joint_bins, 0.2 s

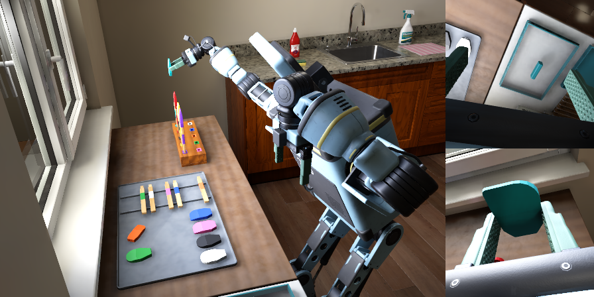R joints 143 92 -61 41 -88 77 -46, 346 -878 366, 90 -17 -39, -19 -98 0, 47. L joints 156 49 -82 108 -50 116 -109, 353 239 385, 0 0 -100, 0 100 0, 110. Torso joints 412. Base. Camera 814 972 903, -32 -83 -47, -92 38 -6

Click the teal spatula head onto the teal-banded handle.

126 128 126 126 133 128 123 86 128 128 128 128 128 128 128 255 128 128 128 128
